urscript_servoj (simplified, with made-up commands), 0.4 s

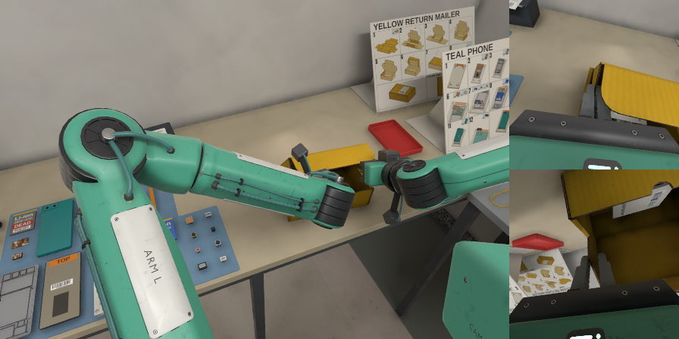R joints 126 33 -126 128 -138 67 113, 604 -124 128, 85 4 -52, -2 100 6, 15. L joints 123 20 -118 124 51 -83 122, 586 69 128, 84 12 -53, 17 -98 5, 2. Torso joints 453. Base. Camera 63 209 687, 71 -7 -70, -13 -99 -3
right: servoj([2.2044, 0.5801, -2.1929, 2.2375, -2.4157, 1.1625, 1.9759])
right: rq_move(220)
left: servoj([2.1406, 0.3559, -2.0639, 2.1702, 0.8939, -1.4402, 2.1327])
left: rq_move(251)
set_torso([0.453])
set_base([0.000, 0.000, 0.0000])

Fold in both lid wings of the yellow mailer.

right: servoj([2.2650, 0.6445, -2.1937, 2.3132, -2.3776, 1.1701, 1.9465])
left: servoj([2.1398, 0.3535, -2.0638, 2.1689, 0.8942, -1.4424, 2.1342])
left: rq_move(255)
set_base([0.000, 0.000, 0.0002])
